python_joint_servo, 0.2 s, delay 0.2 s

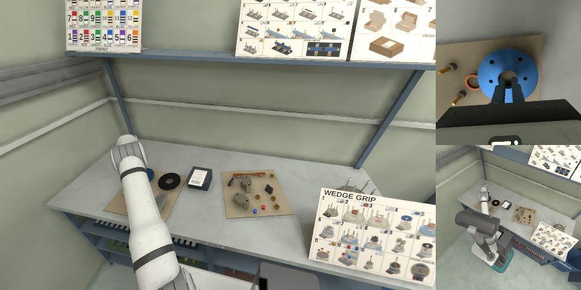R joints 48 68 51 0 61 131, 541 -542 50, -1 0 -100, 0 -100 0, 12. Torso joints 592. Base. Head -77 36. Camera -57 64 780, 18 -79 -59, -98 -22 0
arm.servo_j([0.844, 1.180, 0.899, -0.001, 1.070, 2.294])
arm.gripper.move(0.012)
torso.move(0.592)
base.move(0.000, 0.000, 0.000)
head.move(-1.350, 0.625)

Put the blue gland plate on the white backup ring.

arm.servo_j([0.844, 1.202, 0.895, -0.001, 1.050, 2.295])
